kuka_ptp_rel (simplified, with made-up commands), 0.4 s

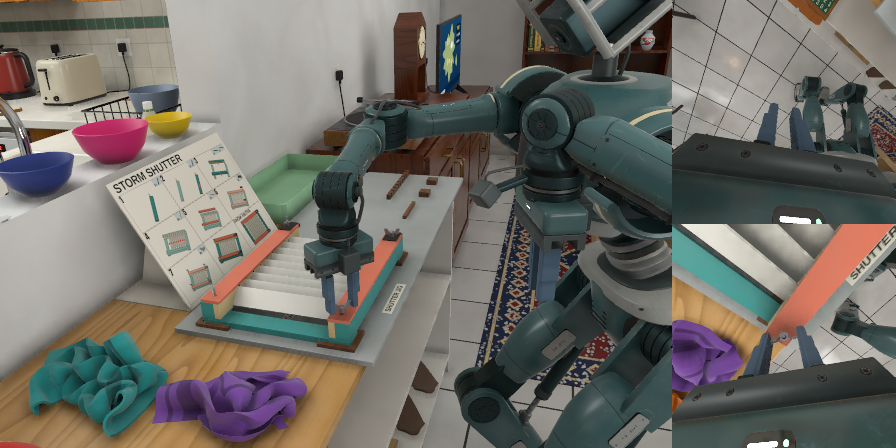R joints 89 1 -96 70 -89 84 -45, 486 57 92, 0 0 -100, -91 -41 0, 34. L joints 105 90 -75 138 -67 110 -132, 255 330 253, 0 0 -100, -8 -100 0, 18. Torso joints 307. Base. Camera 541 941 616, -6 -92 -39, -100 8 -5

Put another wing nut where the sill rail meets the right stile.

R: PTP_REL {A1 -0.37, A2 -0.11, A3 -0.24, A4 -0.33, A5 -0.14, A6 -0.23, A7 5.54}
R: GRIP(0.0)
L: PTP_REL {A1 -0.03, A2 -0.03, A3 -0.03, A4 -0.06, A5 -0.04, A6 -0.01, A7 -0.04}
